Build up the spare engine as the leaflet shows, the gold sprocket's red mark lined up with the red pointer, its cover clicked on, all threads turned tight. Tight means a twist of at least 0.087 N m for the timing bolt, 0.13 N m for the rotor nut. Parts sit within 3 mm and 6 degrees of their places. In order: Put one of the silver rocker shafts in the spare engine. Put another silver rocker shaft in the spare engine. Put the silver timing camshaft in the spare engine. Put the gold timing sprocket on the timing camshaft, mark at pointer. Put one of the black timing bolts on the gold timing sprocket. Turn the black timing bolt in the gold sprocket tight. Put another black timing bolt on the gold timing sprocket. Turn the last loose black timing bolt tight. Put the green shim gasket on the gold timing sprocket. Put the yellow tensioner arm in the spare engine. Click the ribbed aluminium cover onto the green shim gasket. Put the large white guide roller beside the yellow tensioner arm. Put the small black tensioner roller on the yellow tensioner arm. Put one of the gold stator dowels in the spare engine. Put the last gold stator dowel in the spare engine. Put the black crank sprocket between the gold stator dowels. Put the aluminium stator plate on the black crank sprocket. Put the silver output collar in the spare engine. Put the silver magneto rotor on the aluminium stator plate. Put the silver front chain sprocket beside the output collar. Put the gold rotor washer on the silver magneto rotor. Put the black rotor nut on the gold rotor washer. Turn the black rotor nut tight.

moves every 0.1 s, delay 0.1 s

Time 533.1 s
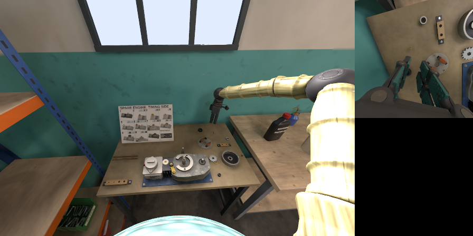C538 R575656437499600499456499410025e623545342

R502544504e495524510
R500533500e496517507
R498517499e497508504
R498505499e499502501
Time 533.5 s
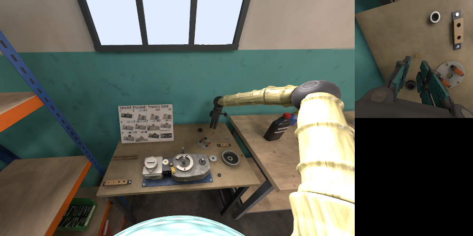C538 R576672438500600499456499410025e621553346

hold
R499500499
R499502499
R499512499
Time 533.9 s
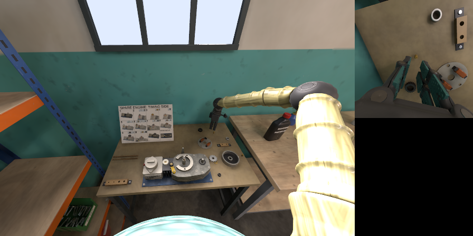C538 R576673439500600500456499410025e621553346

R499521499
R499523499
R500518499
R500510499
